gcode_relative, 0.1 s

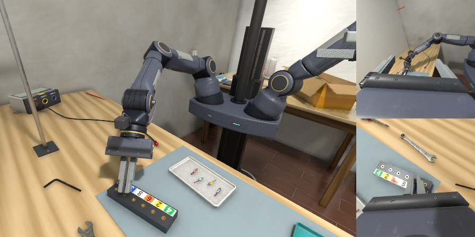R 777 -43 44, 56 32 -76, 50 -86 1, 6. L 456 279 389, 27 -96 -7, -92 -23 -32, 110. Camera 994 224 405, -77 -46 -45, -54 84 7

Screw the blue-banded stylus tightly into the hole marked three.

T1 G91 G1 X0.0 Y0.7 Z-0.5 A-0.2 B0.1 C-7.7 S5.7
T2 G91 G1 X0.0 Y-0.1 Z0.0
